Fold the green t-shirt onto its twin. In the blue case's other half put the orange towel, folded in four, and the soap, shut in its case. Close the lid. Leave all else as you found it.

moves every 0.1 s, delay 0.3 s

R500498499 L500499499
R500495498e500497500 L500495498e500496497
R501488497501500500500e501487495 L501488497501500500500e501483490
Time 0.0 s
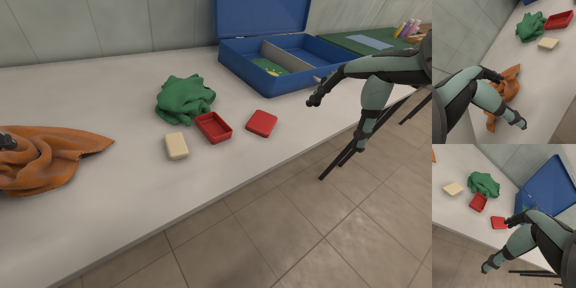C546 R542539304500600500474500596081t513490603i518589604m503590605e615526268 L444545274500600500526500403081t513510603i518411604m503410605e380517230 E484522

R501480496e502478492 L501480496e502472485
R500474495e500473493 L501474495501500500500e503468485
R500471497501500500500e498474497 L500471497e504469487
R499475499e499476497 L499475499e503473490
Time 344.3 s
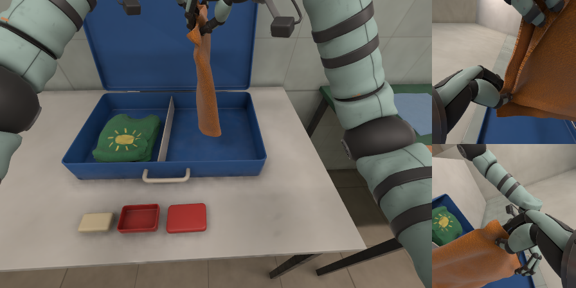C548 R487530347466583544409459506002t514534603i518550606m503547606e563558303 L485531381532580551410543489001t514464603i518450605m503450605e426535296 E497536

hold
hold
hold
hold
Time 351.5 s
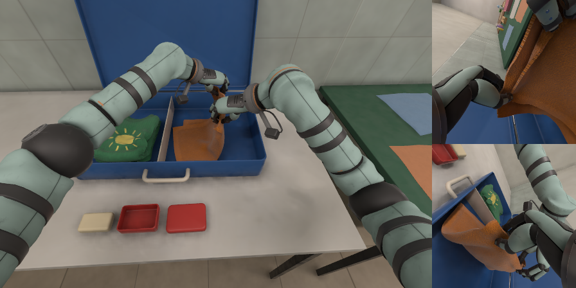C548 R499587348484590540403478510002t514534603i518550605m503547605e575589289 L497587381512588545404522483001t514464603i518450605m503450605e432560297 E497536

hold
hold
R498491499501500501500 L498491498
R497484499 L497484498500500499500
R496478499500500502500e494492507 L495478499500500498500
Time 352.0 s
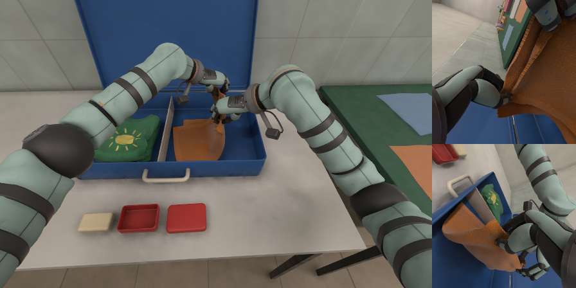C548 R499587348484590540403478510002t514534603i518550605m503547605e576589289 L497587382512588545404522483001t514464603i518450605m503450605e432560297 E497536

R495475499500499503500e493490508 L494475499500500497500
R495473500500499503500e494487509 L494474499500501497500
R496473500e494486509 L495472499501501498500
R496474500500500502500 L495474499500500498500
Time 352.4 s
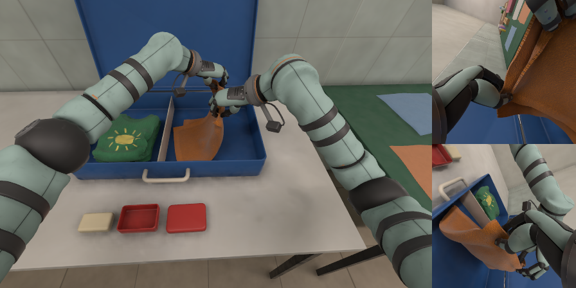C548 R497577348481589540404475509002t514534603i518550605m503547605e574585292 L495577382515588545405525483001t514464603i518450605m503450605e431556297 E497536

R495475500500499503500 L495475499500500497500
R496476500 L495476499
R496477500500500502500 L495477499501500498500e502486501
R496477499 L496477498501501498500
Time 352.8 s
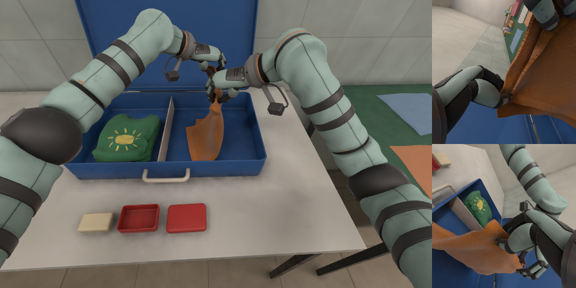C548 R496567349478589540404472509002t514534603i518550605m503547605e572579296 L494568382519587545406528484001t514464603i518450605m503450605e430551298 E497536

R496477499501500501500 L496477499501501498500
R497479500501500501500 L496479499501500498500
R497481500500500502500 L496481499501500498500
R498485499 L497486499
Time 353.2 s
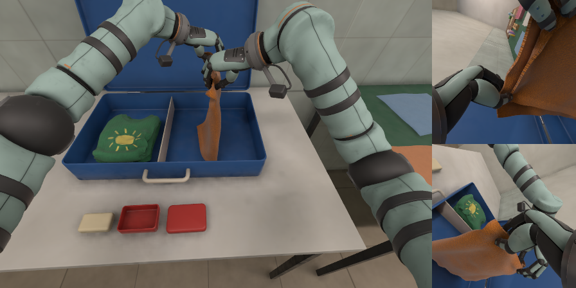C548 R494558349476588540405470509002t514534603i518550605m503547605e571572299 L492558383521586546406531485001t514464603i518450605m503450605e431546298 E497536

R499491499 L498491498500500499500
R499495499501500500500 L499494497
hold
hold
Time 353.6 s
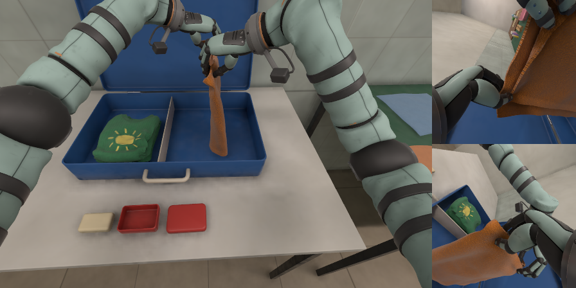C548 R493552350475588540405469509002t514534603i518550605m503547605e570568300 L491552383523586546407533485001t514464603i518450605m503450605e431543298 E497536

hold
hold
hold
hold
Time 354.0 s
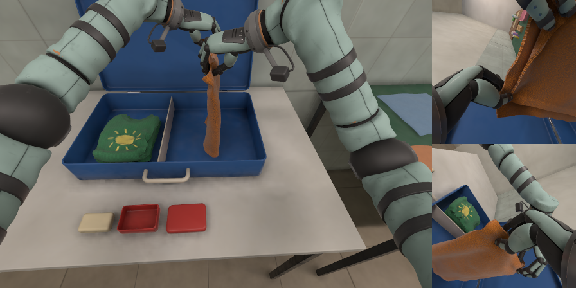C548 R493552350475588541405469508002t514534603i518550605m503547605e570568300 L491552383523586546407533485001t514464603i518450605m503450605e431543298 E497536

hold
hold
R500502499 L500502498
R500506499499500500500 L500506498
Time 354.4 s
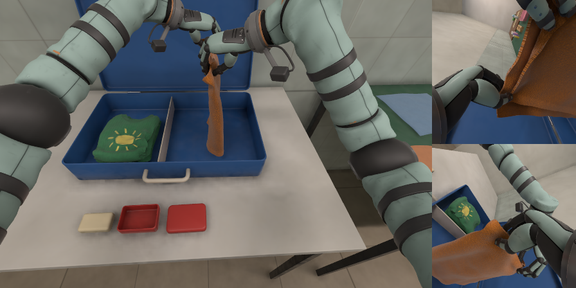C548 R493552350475588541405469508002t514534603i518550605m503547605e570568300 L491552383523586546407533485001t514464603i518450605m503450605e431543298 E497536

R499508499499500499500 L499509499499500501500
R498509500499500499500 L498510499
R498509500 L498510498499500501500
R498509499499500499500 L497509498
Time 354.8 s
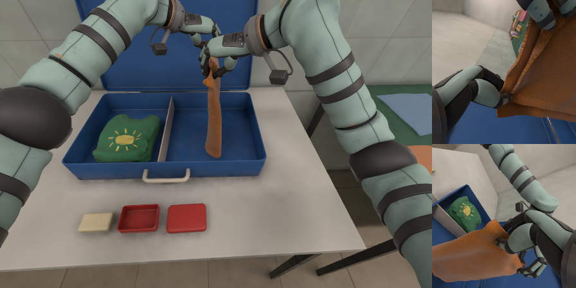C548 R493555350475588540405469509002t514534603i518550605m503547605e570570300 L491555384523586545407533485001t514464603i518450605m503450605e431544298 E497536

R496507498 L496506498499500501500
R494505498 L494505497
R492504498 L492504497500500501500
R490503498500500499500 L490503497500499501500
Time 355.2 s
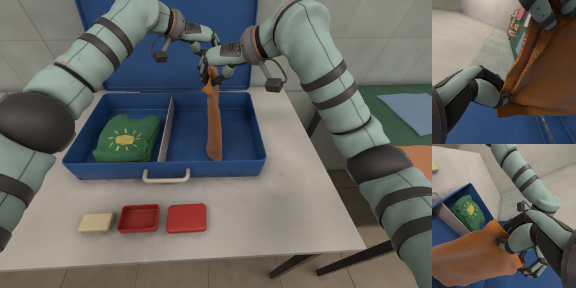C548 R492559350476589538405471509002t514534603i518550605m503547605e569572299 L490559384522587544406531484001t514464603i518450605m503450605e431546298 E497536

R488503498e488504502 L488503497500499501500
R487503498 L487503497500500501500
R487503498 L487504497500500501500
R488504498501500499500 L488504497500500501500
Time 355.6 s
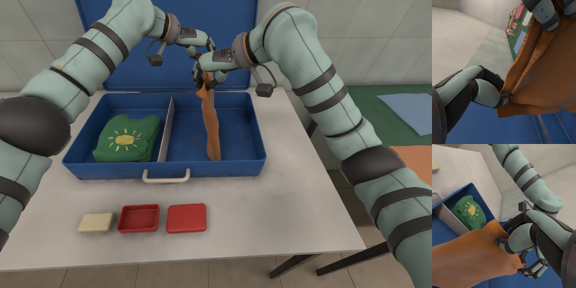C548 R488562350477590538405472509002t514534603i518550605m503547605e566573299 L485562383520588544406530484001t514464603i518450605m503450605e427548297 E497536

R489505498500500499500 L489505497499500501500
R489505498 L489505497499500501500
R489506498 L489506497
R489507498500500499500 L489507497500500501500
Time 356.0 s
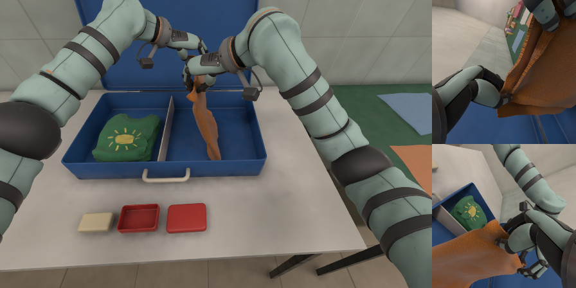C549 R482564350478590538404473509002t514534603i518550605m503547605e562573300 L479565383518588543405528483001t514464603i518450605m503450605e423550297 E497536

R489508498 L488507498499500501500
R489508498499500499500 L488508498
R489508497499500499500 L490508497499500501500
R489508498 L490508497e496501498
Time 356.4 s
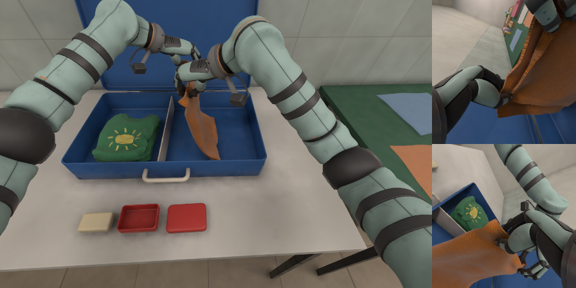C549 R477569349479590538404474510002t514534603i518550605m503547605e559575299 L474569383517589542405527483001t514464603i518450605m503450605e420552296 E497536

R490508498500501499500 L489509497500499501500
R490509498 L489509497500499501500
R489510498500500499500 L490509497499500501500
R489510498 L490510498
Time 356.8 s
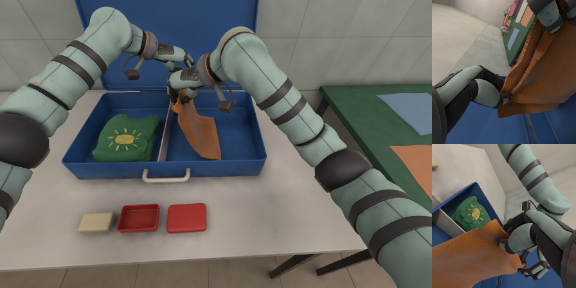C548 R472573349481591537404475510002t514534603i518550605m503547605e555576299 L470573382516589542405525482001t514464603i518450605m503450604e416554295 E497536

R489511498500500499500 L489511498500500501500
R489512498 L489512498
R489512498500500499500 L490513497500500501500
R490512498 L490512497500499502500
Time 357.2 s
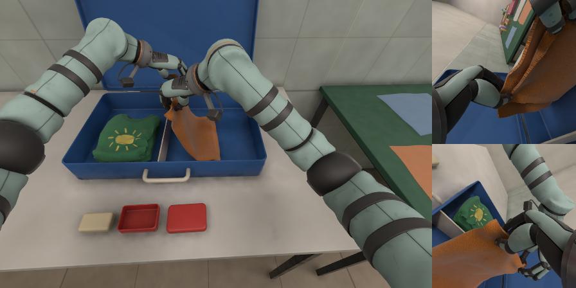C548 R467578349482591537403477510002t514534603i518550605m503547605e551578298 L465578382515590541405524482001t514464603i518450605m503450604e414557294 E497536

R491510498500500499500 L491510498
R493508498 L493508498500500501500
R495506498 L495506497
R498504499 L497503497
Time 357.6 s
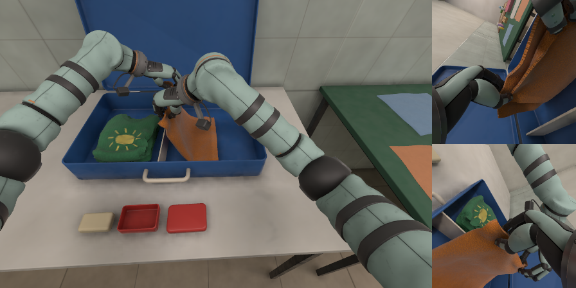C548 R462584348484592536403479511002t514534603i518550605m503547605e548580297 L460584382513590541404522481001t514464603i518450605m503450604e412560293 E497536

R500500499 L499500498
hold
R501498498
hold
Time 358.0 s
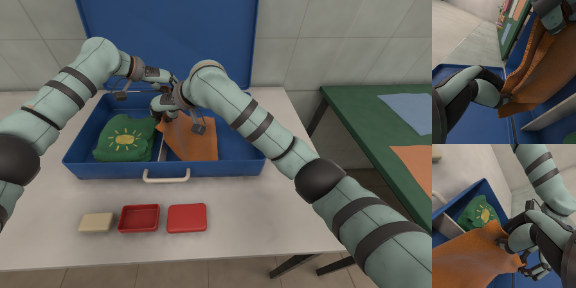C548 R461587348484592536403479510002t514534603i518550605m503547605e547581297 L458587382513590541404522481001t514464603i518450605m503450604e411561292 E497536

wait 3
R502498499 L502498499
hold
L501498498
hold
hold
